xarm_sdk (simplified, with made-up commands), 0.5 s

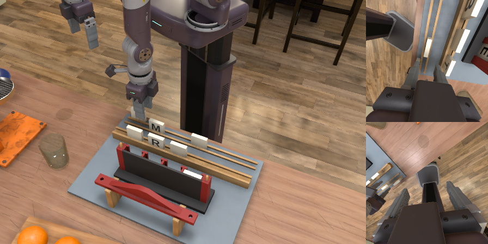R 349 -29 258, 0 0 -100, 0 -100 0, 94. L 312 200 101, 0 1 -100, 90 43 0, 38. Base. Camera 738 855 892, -45 -50 -74, -76 66 1
right.set_servo_cartesian([349.3, -28.8, 258.3, 179.9, 0.1, 0.0])
right.set_gripper_position(850)
left.set_servo_cartesian([312.2, 200.0, 101.2, 179.8, -0.4, 115.4])
left.set_gripper_position(340)
base.move(0.0, 0.0, 0.0)

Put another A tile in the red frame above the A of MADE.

right.set_servo_cartesian([349.6, -29.2, 258.1, 179.9, 0.2, 0.0])
left.set_servo_cartesian([302.0, 151.0, 83.0, 180.1, 0.2, 115.5])
